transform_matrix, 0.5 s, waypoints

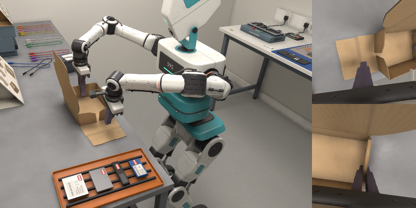R 488 -279 907, 0 0 -100, 0 -100 0, 9. L 480 38 935, 0 -33 -94, 0 -94 33, 0. Base. Camera 886 1014 1708, -47 -70 -54, -85 51 8
right matrix: 1.000 0.002 0.004 0.488 0.002 -1.000 0.001 -0.279 0.004 -0.001 -1.000 0.907; gripper: 0.009
left matrix: 1.000 -0.003 0.001 0.480 -0.003 -0.944 -0.330 0.038 0.002 0.330 -0.944 0.935; gripper: 0.000
base: 0.000 0.000 0.000

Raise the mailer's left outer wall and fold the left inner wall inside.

right matrix: 1.000 0.002 0.005 0.488 0.002 -0.999 0.044 -0.281 0.005 -0.044 -0.999 0.907; gripper: 0.000
left matrix: 1.000 -0.003 -0.003 0.499 -0.004 -0.908 -0.419 0.139 -0.001 0.419 -0.908 0.928
